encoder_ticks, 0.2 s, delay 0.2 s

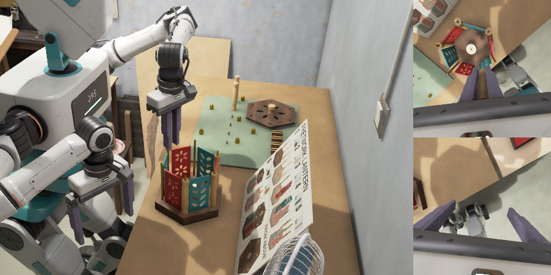R joints 99 74 -74 129 -72 107 -91, 319 -299 148, 0 0 -100, -50 -87 0, 128. L joints 120 9 -92 88 120 -94 52, 388 -18 218, 0 1 -100, -47 -89 -1, 17. Torso joints 267. Base. Camera 735 -1008 948, -20 80 -56, 96 27 4
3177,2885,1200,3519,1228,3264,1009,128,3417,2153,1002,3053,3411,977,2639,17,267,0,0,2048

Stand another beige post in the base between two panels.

3178,2885,1201,3519,1229,3264,1009,128,3407,2076,999,3006,3404,1001,2661,0,266,0,0,2048
